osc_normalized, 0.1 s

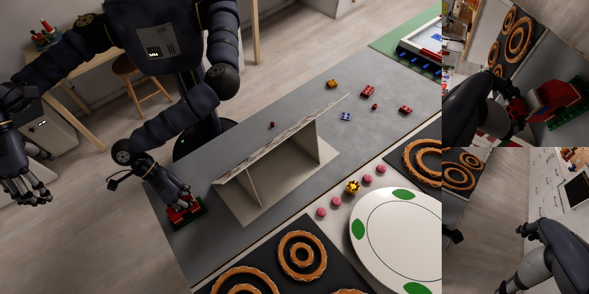R 608 -227 336, 0 0 -100, 97 25 0, 96, tips 15 -12 123, 21 106 124, 4 106 125, -13 107 122, -28 104 102. L 604 47 112, -16 35 -92, -87 -50 -4, 25, tips 12 -26 124, 25 -66 125, 6 -66 125, -10 -43 56, -22 -41 51. Base. Camera 893 267 796, -55 -12 -83, 4 98 -17

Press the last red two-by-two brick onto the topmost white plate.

[0.000, 0.000, 0.000, 0.000, 0.000, 0.000, -1.00, 0.000, 0.000, 0.000, 0.000, 0.000, 0.000, 0.000, 0.000, 0.000, 0.000, 0.000, 0.000, 0.000, 0.000, 0.000, 0.001, -0.001, -0.029, 0.000, 0.000, 0.000, 0.78, 0.000, 0.000, 0.000, 0.000, 0.000, 0.000, 0.000, 0.000, 0.000, 0.000, 0.000, 0.000, 0.000, 0.000, 0.000, 0.000, 0.000, 0.000]
